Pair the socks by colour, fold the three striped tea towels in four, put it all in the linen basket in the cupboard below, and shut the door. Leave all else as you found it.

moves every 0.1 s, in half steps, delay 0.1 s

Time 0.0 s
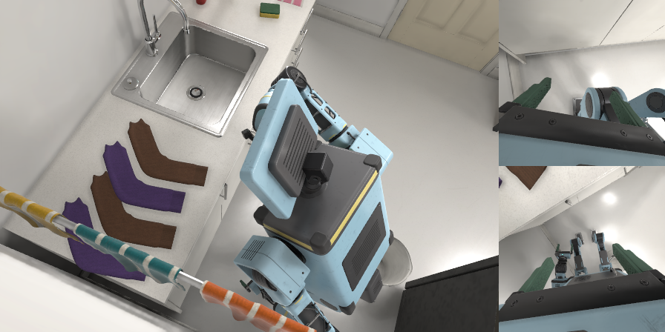C564 R524778376501600499559500580110e547747446 L529916315468584544572492569110e584819246

hold
R500496500 L500496500
R500486500e495500497 L498488501e500490500
R500474500e492496494 L498476501e499480498
R500464500501500502500e494484492 L498464501501500502500e500470497
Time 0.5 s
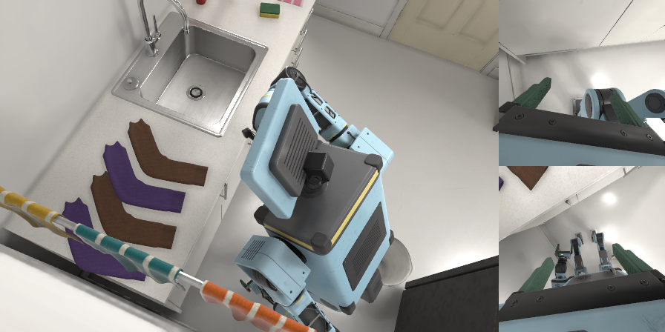C564 R524775376500600499559500581110e546746445 L529913315468584544572492569110e584817246

R502454499e498472491 L497454503e503464495
R502450499e501466492 L497450503e503462495
R500454500e502468493 L498456501e502464496
R500454500e503464495 L498456501e503464497
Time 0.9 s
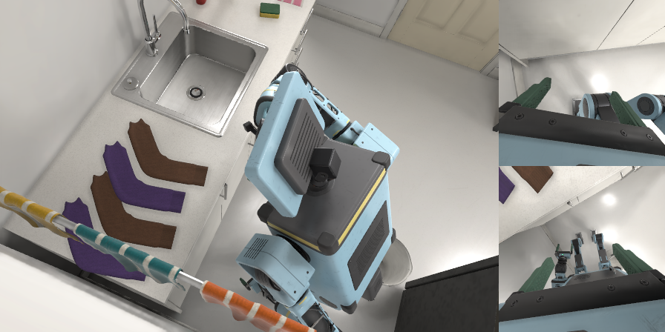C564 R524764376500600500559500581110e546739443 L528902315467584544572492569110e584809244

R500460500e506462495 L498460501e502466499
R502458499501500502500e509460495 L497458503501500502500e502466496
R502458499e509460495 L498460501e502466496
R502458499e512460495 L498460501e502466496
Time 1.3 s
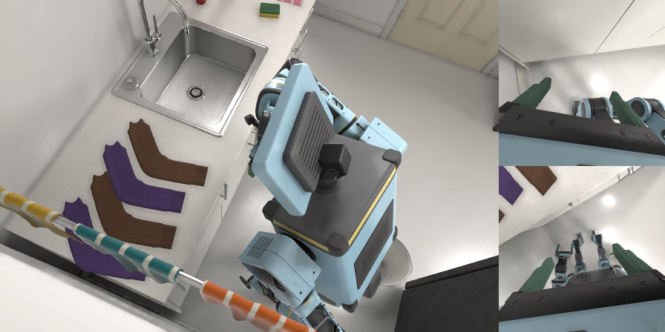C564 R524755376499600501559500581110e547731442 L527893316467583545572492569110e585801244

R500454500e513454494 L498454501e503464495
R500458500e516458494 L498458501e503468495
R500460500e518460493 L500460500500500500500e503470495
R502458499501500502500e521458493 L500460500e505470493
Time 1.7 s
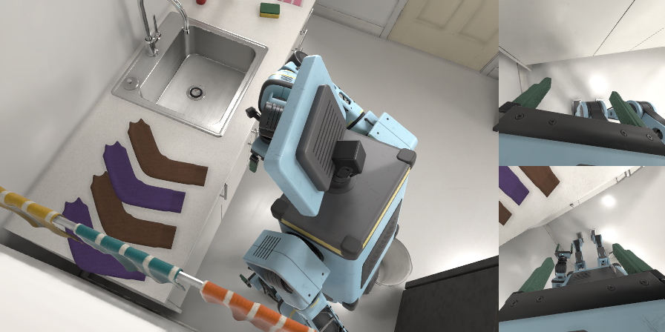C564 R525745376499600501559500581110e551721441 L527884316467583545572492569110e585794243

R502460499e524458491 L500460500e505472493
R500462500500500500500e526460491 L502462499e506474492
R498464501499500498500e530464489 L505464496e507476489
R497476503e532472489 L508474494499500498500e507482489
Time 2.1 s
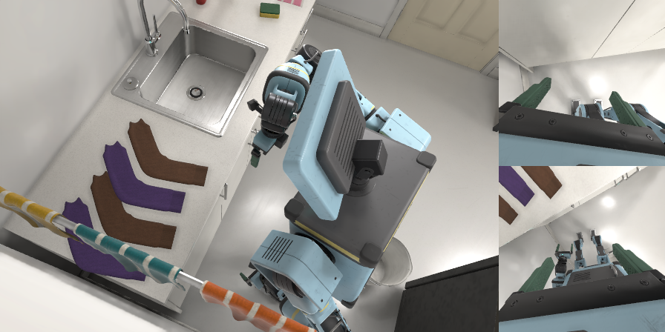C564 R525736376499600501559500581110e556712438 L527875316466583545572492569110e587788241

R497490503497500497500e526484491 L508484494497500497500e505490491
R495502504e512502498 L511496491
L508502494497500497500
hold
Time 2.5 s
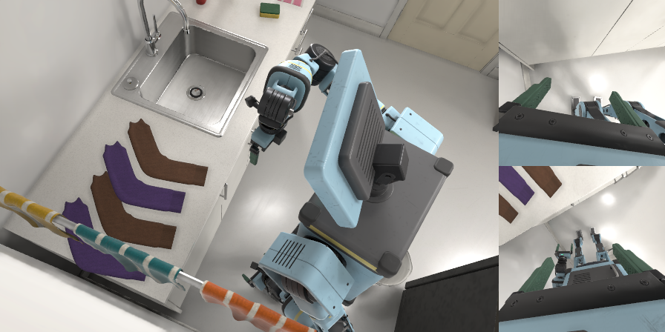C564 R524736377501600499559500580110e560712437 L530874314468585543572492569110e588786239

hold
hold
R502498499500500500500
R502500499
R503500495496500498500
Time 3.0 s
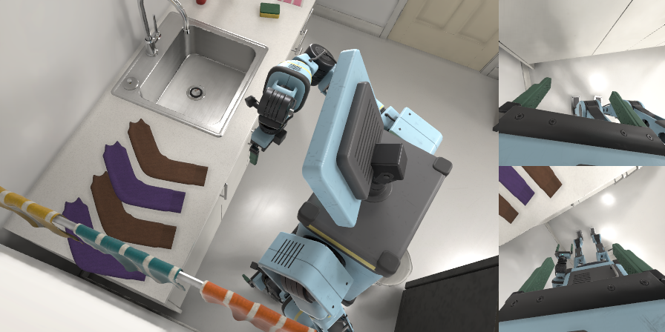C564 R524736376501600499559500581110e560711437 L529873314468584543572492569110e588787239

R507500489493502495500
R510500484492502494500e504496502
R513500479489502493500e505492503
R518500475485502491500e507496505
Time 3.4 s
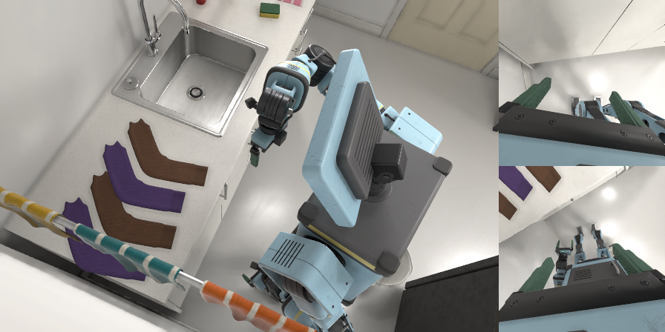C564 R526736374504600494560502580110e560711437 L529873315468584543572492569110e588787239

R521502472481504487500e505500506
R524496467479504484500e505498506
R528494461476506481500e505500506
R530490457475508479500e505498506
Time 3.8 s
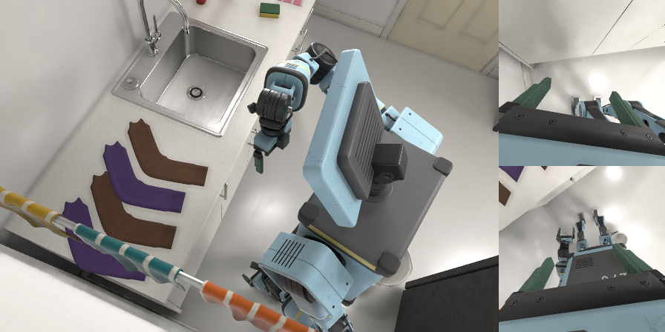C564 R530736367514597479563507577110e561711439 L529873314468584543572492569110e588787239

R531484453472510476500e508498506
R533480452470514473500e508500509
R533470449467516470500e509500511
R532464450465518467500e508502509
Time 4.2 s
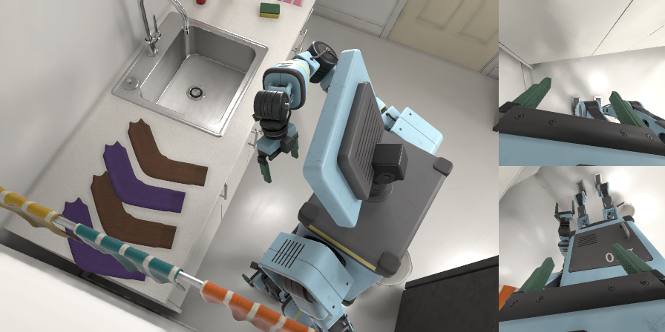C564 R537732356529586457572510569110e562711440 L529873315468584543572492569110e588787239

R528452449464520462500e510498510
R522446451466522458500e509498508
R513438453466526456500e508502509
R506430456465528451500e512502511
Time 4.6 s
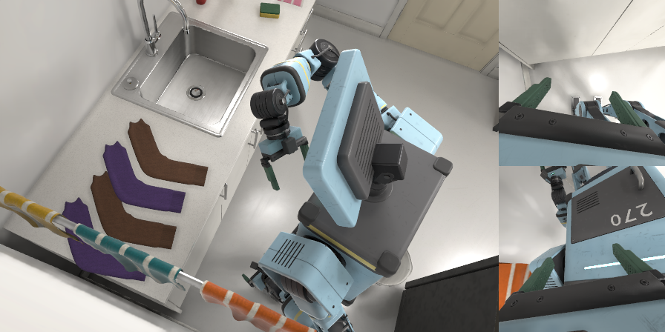C564 R543722345541560432584504554110e564710442 L529873315468584543572492569110e588787239

R495424463465530448500e512500511
R482418468465532446500e513500513
R467418476466534440500e511502514
R452420485468536439500e513502513
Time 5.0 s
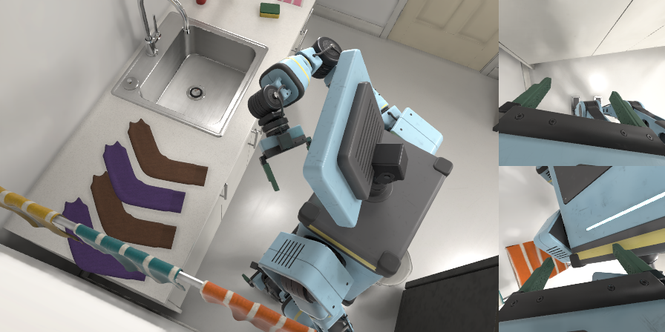C564 R540705338539523411592479535110e567710444 L529873315468584543572492569110e588787239

R438426494469538435500e513502513
R426432504470536432500e515500511
R415442516471536430500e513502513
R407454525473536429500e513502513
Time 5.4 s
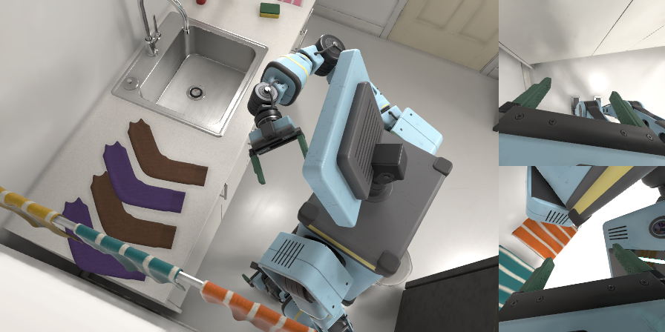C564 R525689337514487402579441519110e570709447 L529873315468584543572492569110e588787239

R401468535473536426500e513506513
R402478545471534428500e516504513
R404490553471532428500e516506513
R408502558471530428500e513510513
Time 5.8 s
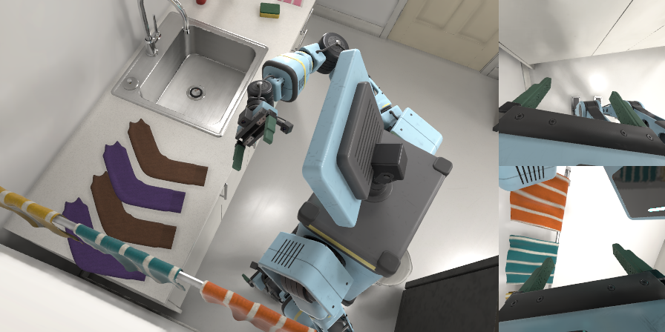C564 R504683346476469408541411519110e573710449 L529873315468584543572492569110e588787239

R416510562471526430500e513512513
R426522561472522432500e513512513
R436530561474520434500e513512513
R446540557474518434500e513512513
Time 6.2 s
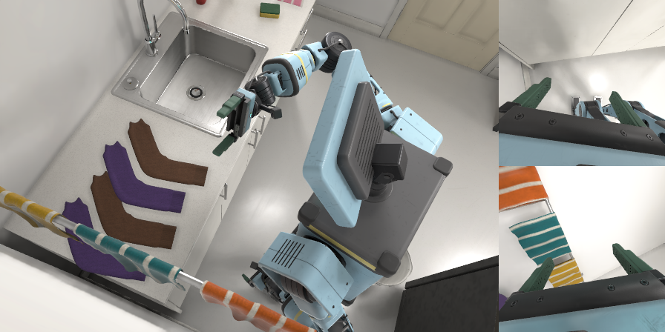C564 R486687360443473422496406535110e576712452 L529873315468584543572492569110e588787239

R458546553473516436500e515512511
R469554547476512439500e515512511
R479556538479508443500e512512511
R485560536479508443500e510512510
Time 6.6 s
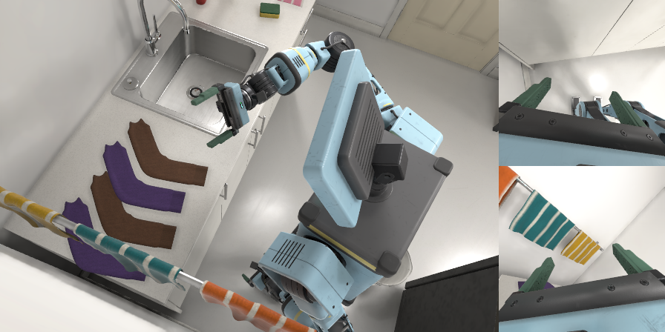C564 R478698370427491432460426554110e579715454 L529873315468584543572492569110e588787239

R496552529480506447500
R502550522482502450500
R508550516482500453500
R512542511484500459500
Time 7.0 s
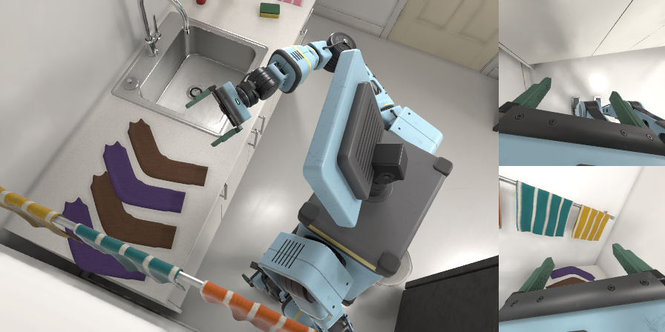C564 R478710376425511435437457565110e581718456 L529873315468584543572492569110e588787239

R515536509487500462500e509496505
R517532504488498466500e509496505
R518528503489498470500
R515522503490498475500
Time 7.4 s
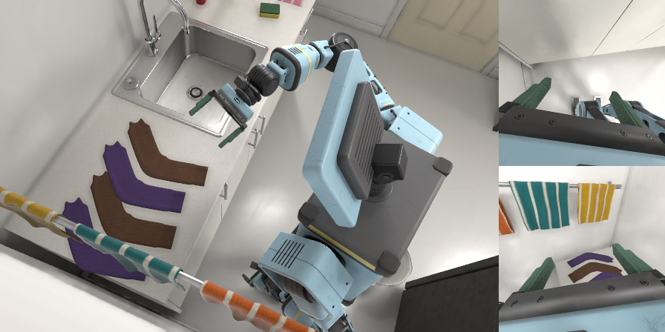C564 R481718378430524433429483568110e583718457 L529873315468584543572492569110e588787239

R514518501492498478500
R513514500494498484500
R510510500495498488500
R506506501496498493500
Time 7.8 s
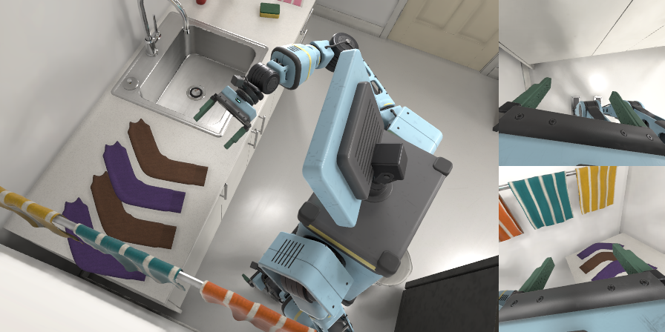C564 R484722378435530430426497568110e583719458 L529873315468584543572492569110e588787239

hold
R500500500
hold
hold
R495512512502508496497e508480501 L482488510504500505497
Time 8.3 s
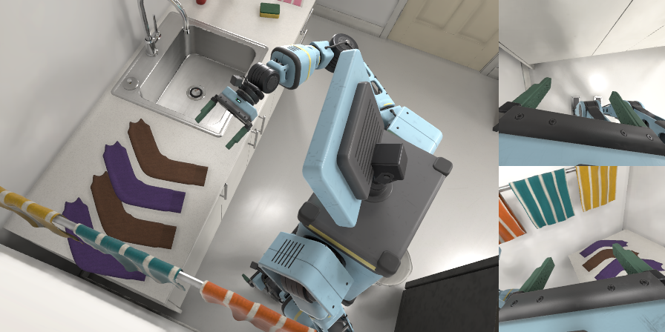C564 R485722378436531429426500567110e583719458 L529873315468584543572492569110e588787239

R490528526505516493491e515470503 L460472520506500508500
R486540540505522491500e518466503 L442456530507500512494
R480554551505526488495e517460502 L431446539510498515489
R479554553508528488500e513450497 L428442541511498517500
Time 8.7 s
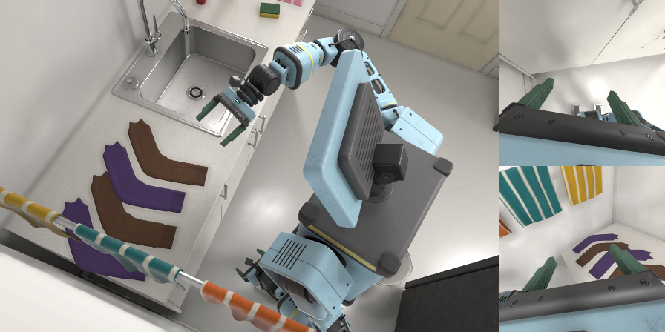C564 R482731386428538441437502578096e587712458 L517864321461578548572494569096e584790241

R482554554508530488494 L432440540511500517494
R485556554507530486500 L438438541511500517500
R485556551507530486495 L443436541513500515495
R486558553507530486500 L448436540513498515500
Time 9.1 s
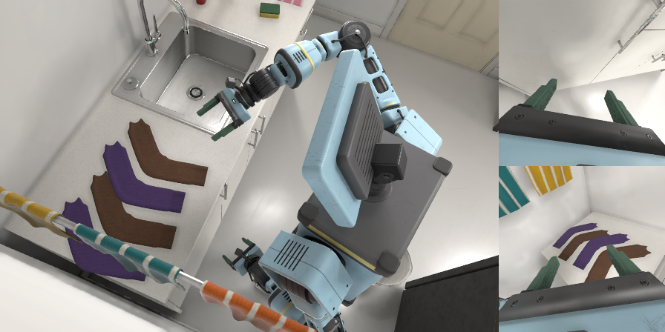C564 R478743398421548461456502590085e588704457 L503851330452569554573497569085e579794244

R488558551507530486494 L454436538511498517494
R489558553507530486500 L461434537510500515500
R488556551505530488494 L467434535507500512494
R490558550504530486500 L472434536501502504500
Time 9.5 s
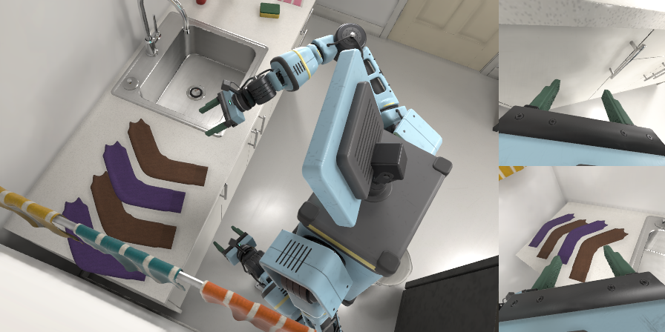C564 R476756409420557482478501598073e586709457 L494837338444559559573500569073e576798249

R491560549500530484494e483518496 L480436535493502495494
R494560549500530484500e482516494 L485432536490502490500
R495562548500530484494e481520492 L489432537488504489494
R497562549499530486500e481522492 L493432539490504490500
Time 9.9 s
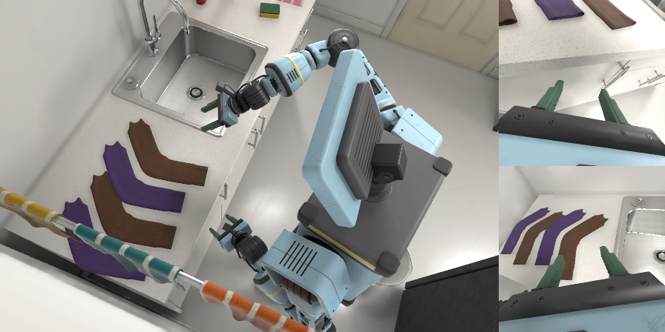C564 R475769420425566500501501600061e582713456 L491822346449566556574500567061e567805259

R497560547499530486494 L493434539490504490494
R499560543500530484500 L493438542488504489500
R499556540501530486493 L494440546488502489493
R501554538498530488500 L495444551485502489500
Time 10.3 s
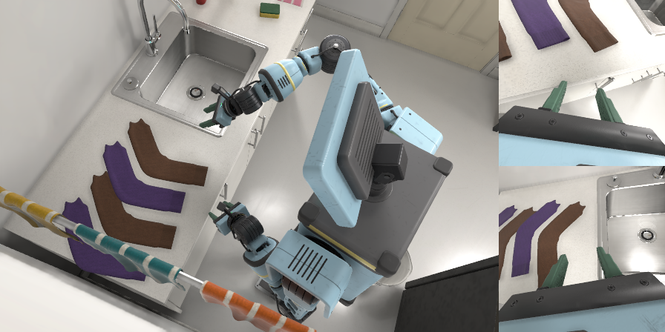C564 R474782430434574516523500597048e577718454 L489807356456573552576500565048e554811278

R504550536495530488497 L496452552484502487497e424498606
R504538527497524490500 L497464544488500489500e437492583
R503526516499516493500 L500474531491500492500e459490560
R502516506500508497500 L501488514
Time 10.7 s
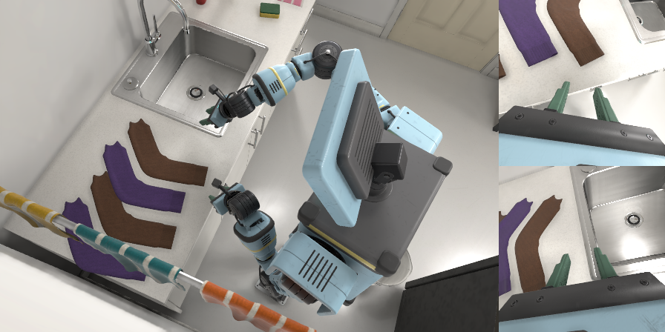C564 R475791436444579525540500591045e573723452 L489799365462581544576500565045e541810297

L501494504499500498500
hold
hold
hold
Le487502487
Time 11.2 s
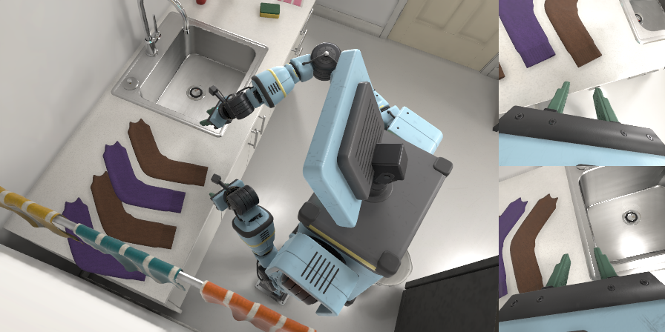C564 R475791436444579526541500591045e573723451 L489798366463582544576500565045e540809299

L500502500e475500482
Le481500487
hold
hold
